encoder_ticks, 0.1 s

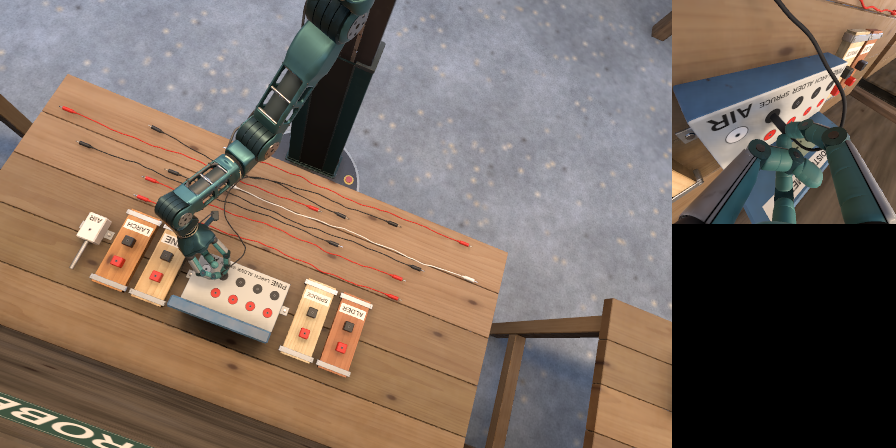R joints 21 38 63 10 -98 -80, 613 -70 83, 39 66 -65, 31 57 76, 16, tips 0 30 106, 9 5 150, -8 4 150. Torso joints 726. Base. Camera 728 119 1194, -31 5 -95, -34 93 16
2290,2477,2762,2157,935,1137,16,0,30,106,9,5,150,-8,4,150,726,0,0,2048

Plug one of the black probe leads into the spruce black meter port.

2288,2480,2750,2154,942,1138,1,0,30,105,5,3,146,-4,3,146,726,0,0,2048
